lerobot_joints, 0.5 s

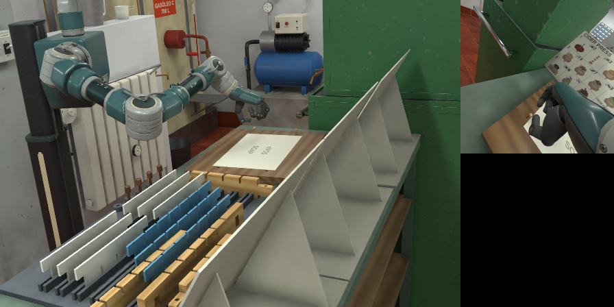R joints 67 33 -70 104 38 -75 60, 603 -9 60, 10 7 -99, 98 15 11, 8, tips 17 31 106, 18 63 108, 6 43 73, -10 40 66, -22 40 58. Torso joints 655. Base. Camera 723 -1660 551, -12 93 -34, 99 10 -7
{"j1.pos": 67.2, "j2.pos": 32.5, "j3.pos": -69.9, "j4.pos": 103.9, "j5.pos": 37.9, "j6.pos": -75.3, "j7.pos": 59.6, "grip.pos": 8, "thumb_x.pos": 17.2, "thumb_y.pos": 30.6, "thumb_z.pos": 106.1, "index_x.pos": 17.8, "index_y.pos": 63.5, "index_z.pos": 107.7, "middle_x.pos": 5.9, "middle_y.pos": 43.2, "middle_z.pos": 73.5, "ring_x.pos": -9.7, "ring_y.pos": 40.4, "ring_z.pos": 66.0, "little_x.pos": -22.0, "little_y.pos": 39.9, "little_z.pos": 58.3, "t1.pos": 654.7, "forward.pos": 0.0, "left.pos": 0.0, "turn_left.pos": 0.0}

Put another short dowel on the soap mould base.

{"j1.pos": 69.7, "j2.pos": 42.7, "j3.pos": -64.8, "j4.pos": 118.2, "j5.pos": 41.6, "j6.pos": -91.5, "j7.pos": 72.2, "grip.pos": 8, "thumb_x.pos": 17.2, "thumb_y.pos": 30.6, "thumb_z.pos": 106.1, "index_x.pos": 17.8, "index_y.pos": 63.2, "index_z.pos": 107.6, "middle_x.pos": 5.8, "middle_y.pos": 43.4, "middle_z.pos": 73.8, "ring_x.pos": -9.7, "ring_y.pos": 40.2, "ring_z.pos": 65.6, "little_x.pos": -20.9, "little_y.pos": 38.9, "little_z.pos": 59.4, "t1.pos": 654.6, "forward.pos": 0.0, "left.pos": 0.0, "turn_left.pos": 0.0}
